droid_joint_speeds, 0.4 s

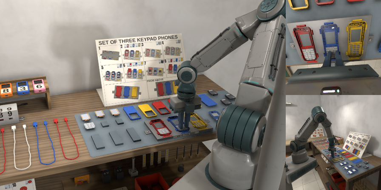R joints -95 -44 -115 134 -64 45 55, 364 -190 28, 0 -1 -100, -47 -88 0, 13. Torso joints 530. Base. Camera -242 778 716, 58 -68 -44, -76 -65 2

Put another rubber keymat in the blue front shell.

[0.01, 0.01, 0.02, -0.01, 0.03, 0.02, -0.02, 0.59, 0.000, 0.000, 0.000, 0.000]
